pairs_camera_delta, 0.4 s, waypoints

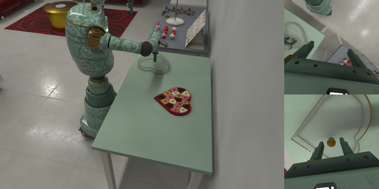R 107 -295 1686, -1 75 66, -11 66 -74, 52. L -96 -714 1720, 0 74 67, -16 -66 73, 110. Base. Camera 1842, 1 -74 -67

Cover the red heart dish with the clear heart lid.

R: position x=+0 y=+7 z=+7 rotation rx=-0.1 ry=-0.2 rz=-0.3 grip=-52 | L: position x=+0 y=+0 z=+0 rotation rx=-0.1 ry=-0.1 rz=+0.0 | base forward=+0 left=+0 turn_left=+0.0
